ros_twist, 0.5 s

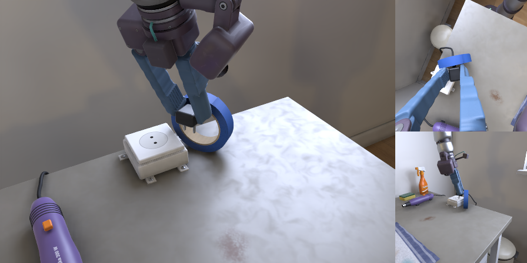R 568 -147 854, -27 -15 -95, -56 83 3, 35. Camera 775 303 1165, -33 -75 -58, -90 44 -5

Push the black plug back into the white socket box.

twist: {linear: {x: 0.045, y: -0.028, z: 0.002}, angular: {x: 0.00, y: 0.00, z: -0.68}}
gripper: {position: 0.025}
